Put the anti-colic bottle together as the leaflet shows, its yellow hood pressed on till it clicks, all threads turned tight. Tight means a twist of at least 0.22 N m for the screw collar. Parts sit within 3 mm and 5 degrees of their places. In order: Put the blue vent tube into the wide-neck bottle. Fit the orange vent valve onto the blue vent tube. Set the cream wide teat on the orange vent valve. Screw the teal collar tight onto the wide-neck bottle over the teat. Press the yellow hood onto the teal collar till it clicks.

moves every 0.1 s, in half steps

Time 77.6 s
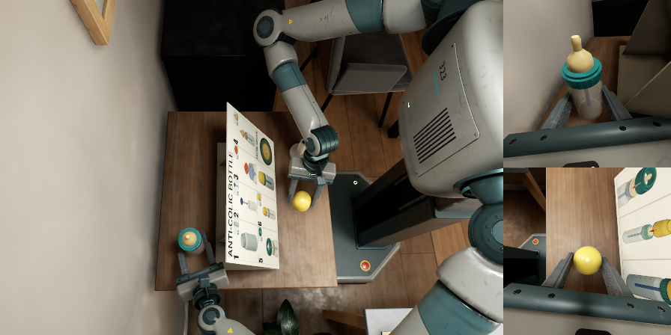C569 R549763321494593463401500515060e523687425 L465753290469550581594500535061e555684200

hold
hold
R502498501500500500492
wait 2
R502480501
R501456503
R496422501e467456497
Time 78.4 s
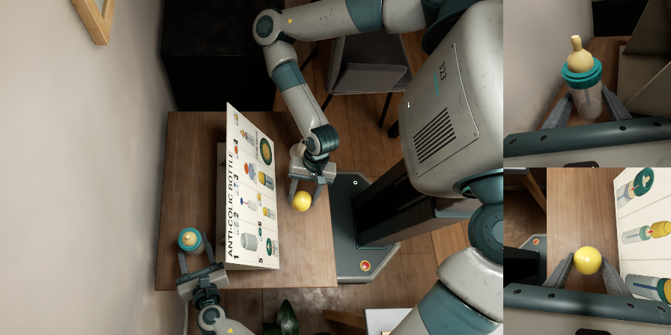C569 R549760321494593463401500515060e522686424 L465753290469550581594500535061e555684200

R489396500e456438493
R480376497e446420490
R474366495e445410487
R468364495e445402487
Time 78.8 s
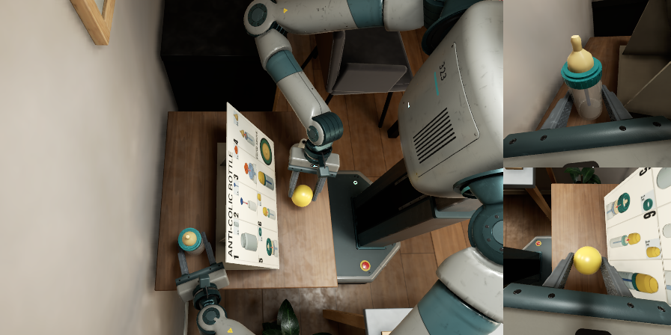C569 R546743321494593463401500515060e515676423 L465753290469550581594500535061e555684200

R462364493500498500500e449394488
R455368490e452388492
R445370487e458382492
R438374483
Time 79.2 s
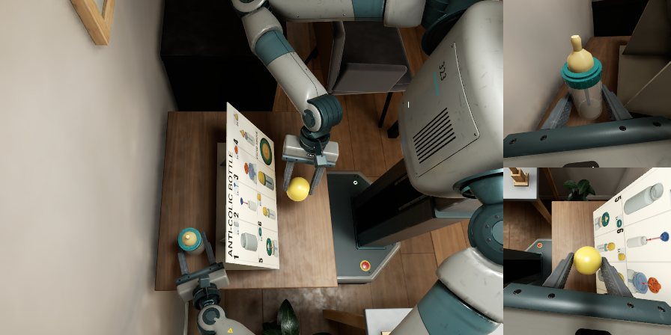C569 R539721319495593463401500514060e507658421 L465753290469550581594500535061e555684200

R431378480
R423384477
R415390476
R407396474
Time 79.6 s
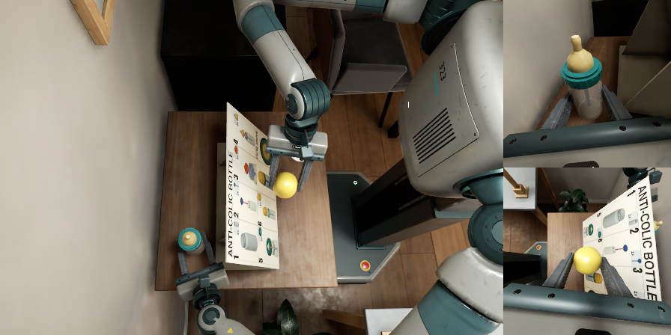C569 R526703316495593463401500514060e503641421 L465753290469550581594500535061e555684200

R400404471e491420495
R393416467e492434487
R385428464e493446485
R380444460
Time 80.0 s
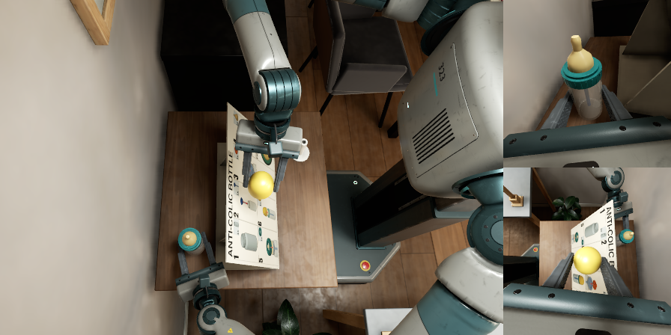C569 R510689311495593463401500514060e501630419 L465753290469550581594500535061e555685200

R374460460
R372486459
R373508457
R382540461
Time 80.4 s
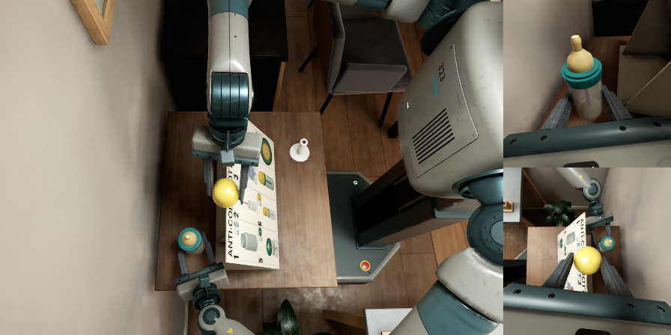C569 R489685304496593463401501514060e500628413 L465753290469550581594500535061e555685200

R396570463
R420598470
R442616478
R467622484
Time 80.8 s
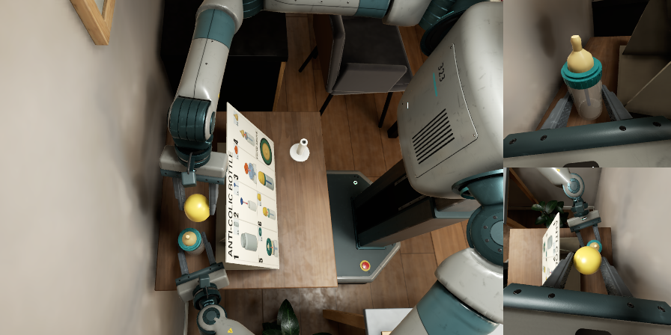C569 R474698298496593463401501514060e499636405 L465753290469550581594500535061e555685200

R486614493
R499588497
R504560501
R506530502
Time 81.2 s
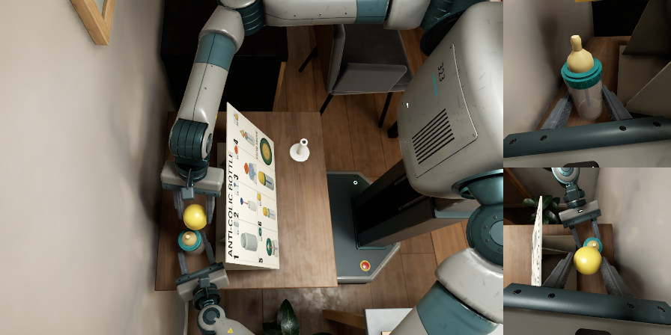C569 R472713297495593463401500514060e500646403 L465753290469550581594500535061e555685200

hold
R504504501
hold
hold
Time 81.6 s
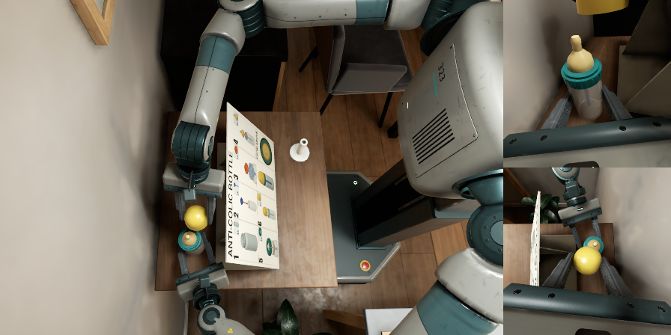C569 R472715297495593463401500514060e501647403 L465753290469550581594500535061e555685200

hold
R493500485
R483504469
R472510448
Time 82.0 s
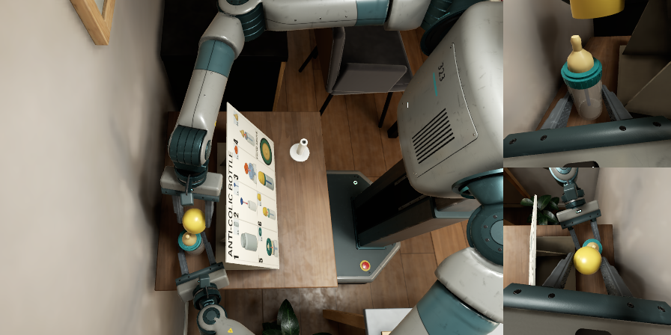C569 R471716294495593463401500514060e500647401 L465753290469550581594500535061e555685200

R468518440
R473530450
R483542471
R493546489
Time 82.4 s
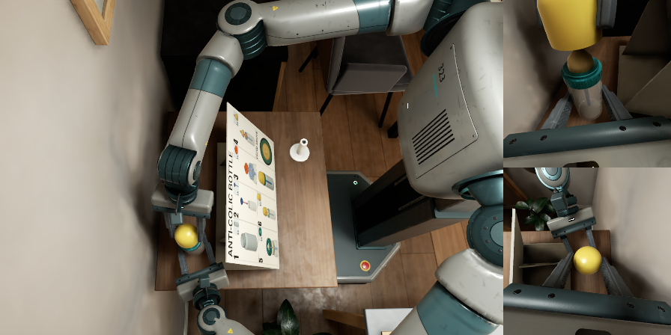C569 R466721286495593463401500514060e501650390 L465753290469550581594500535061e555685200

R500546500
R502538501
R502530501
R502526501
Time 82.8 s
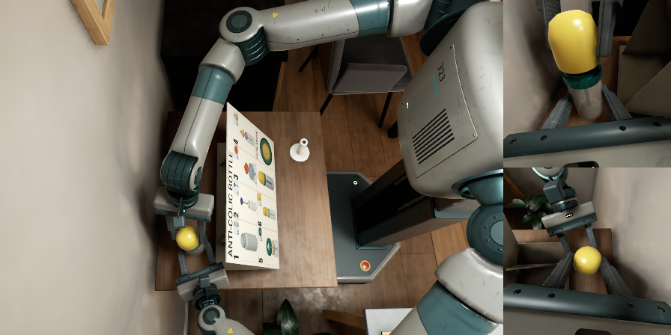C569 R466728286495593463401500514060e502654389 L465753290469550581594500535061e555685200

R503526503
R503526503
R501524503
R501524503
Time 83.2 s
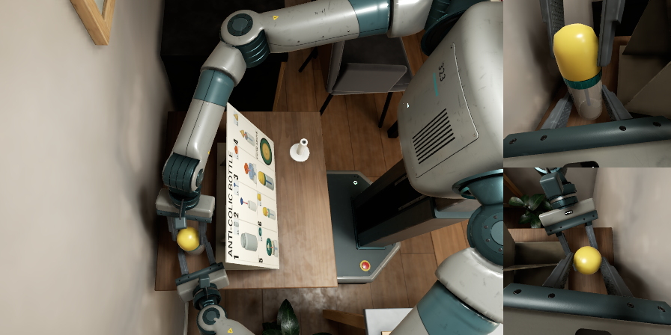C569 R466730286494593462401500514060e502656389 L465753290469550581594500535061e555685200

R501530503 L501498503
R503532503
hold
hold
R501518503
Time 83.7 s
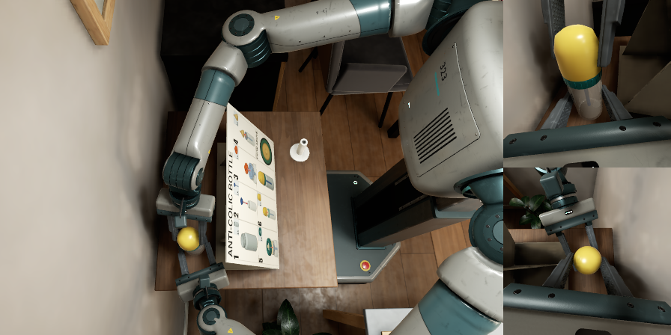C569 R466731286494592461401500514060e502656389 L465753290469549581593500536061e555685200

R501506503
R501496503
R501490503
R504488501
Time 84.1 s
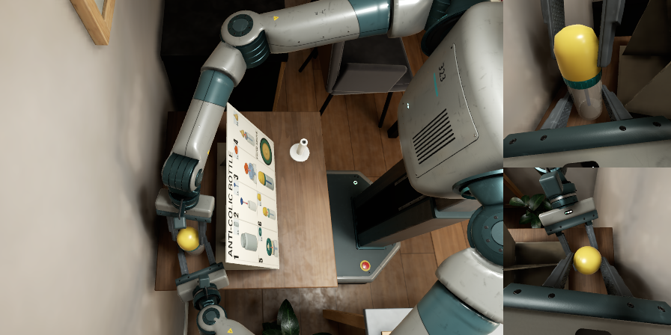C569 R466731286495593463401500514060e502656389 L465753290469550581593500536061e555685200

hold
R504488501
hold
hold
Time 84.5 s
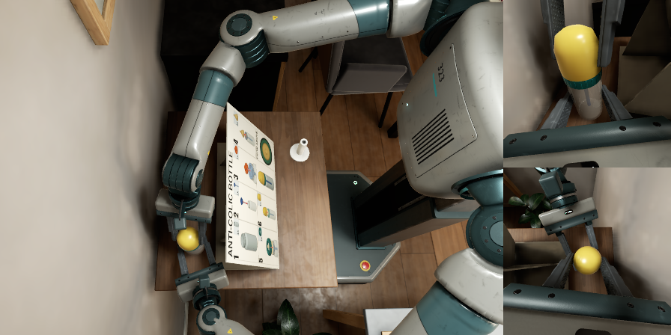C569 R466730286494593463401500514060e502655389 L465753290469549581594500535061e555685199

hold
R501492503498500499526
hold
hold
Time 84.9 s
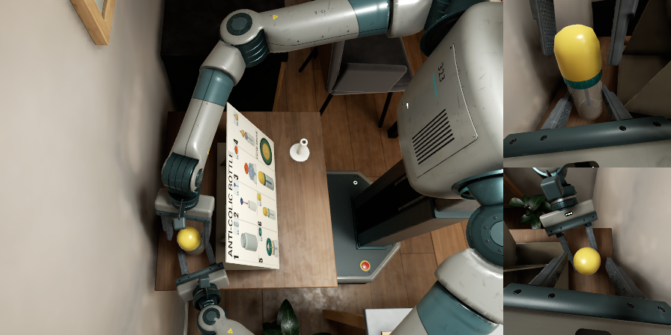C569 R466729286495593463401500514086e502655389 L465753290469550581594500535061e555684200

R503500503
L501498503500500500531
hold
hold
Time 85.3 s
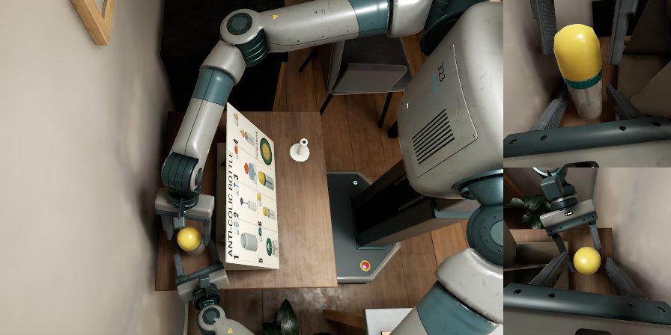C569 R466729286495593463401500514086e502655389 L465754290469550581594500535092e555685200

hold
R503488503 L505492493
R502472505 L510482478
R503444510e491464507 L520466454
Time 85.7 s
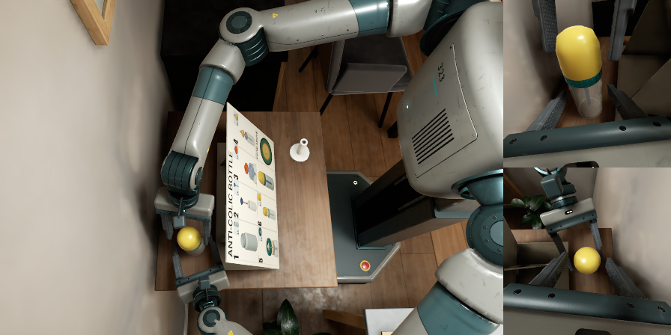C569 R466727286495593463401500514086e502654390 L465752288469550581594500535092e555684199

R504416512 L528446432
R506394519 L535432419
R508380526 L534424421
R508380532 L530430434
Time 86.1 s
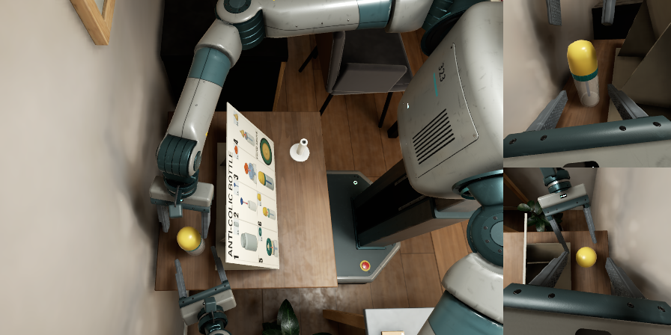C569 R467711289494593463401500514086e500645393 L470742275469550581593500536092e562676190

R507390534 L520444454
R505410529 L513466475
R505436523 L506482489
R504460514 L503492497
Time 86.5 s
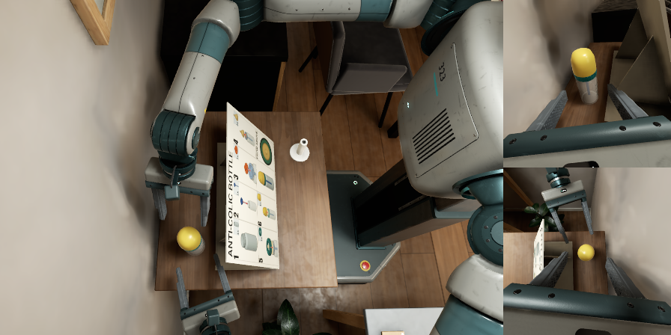C569 R467697293494593463401500514086e499636399 L472737271469550581594500535092e566672185

hold
hold
hold
hold
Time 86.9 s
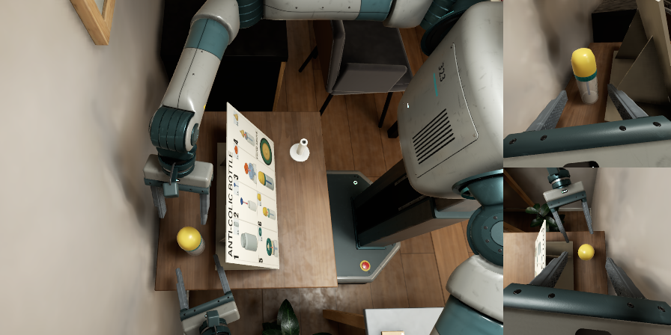C569 R467696293495593463401500514086e499635399 L472737271469550581594500535092e566671185

hold
hold
hold
hold
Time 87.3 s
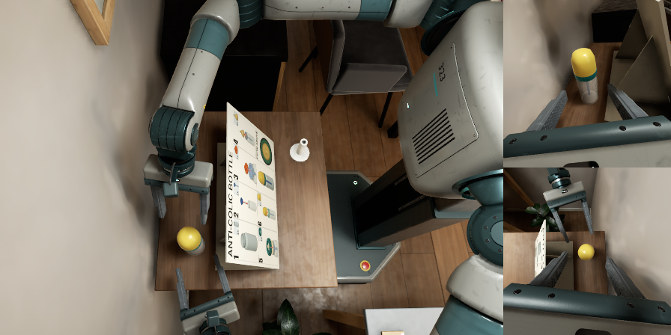C569 R467696293495593463401500514086e499635399 L472737271469550581594500535092e566671185

hold
hold
hold
hold
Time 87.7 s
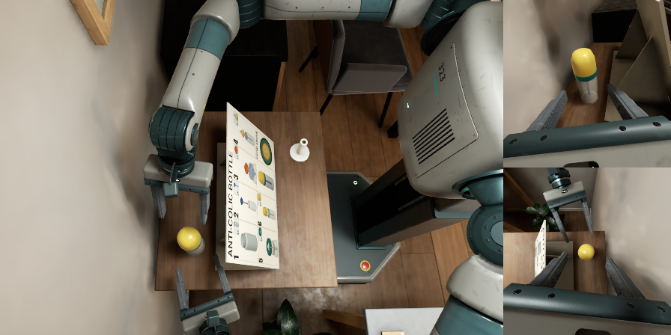C569 R467696293495593463401500514086e499635399 L472737271469550581594500535092e566671185

done
